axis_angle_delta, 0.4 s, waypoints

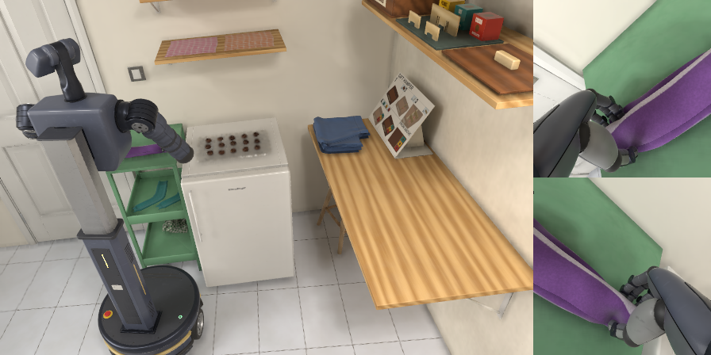R 573 -48 -16, 0 0 -100, 97 25 0, 30, tips 15 25 124, 21 70 125, 4 71 125, -13 66 121, -28 67 109. L 531 163 -18, 1 0 -100, -99 -14 -1, 43, tips 16 -19 124, 21 -76 125, 4 -79 125, -13 -72 122, -28 -74 109. Base. Camera -1230 -860 1103, 80 11 -59, 9 -99 -7

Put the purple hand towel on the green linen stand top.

right position: 0.0 0.0 0.0; rotation: -0.13 0.99 0.00 5.5; gripper: 9.6; thumb: -0.1 -3.7 -0.1; index: 0.0 3.7 -0.1; middle: 0.0 3.3 0.1; ring: 0.1 3.6 0.2; little: 0.0 3.6 -0.6
left position: 0.0 0.0 0.0; rotation: -0.16 0.99 -0.01 5.5; gripper: 9.6; thumb: -0.1 3.2 -0.1; index: 0.0 -3.2 -0.1; middle: 0.0 -2.9 0.0; ring: 0.0 -3.0 0.1; little: -0.1 -3.0 -0.7
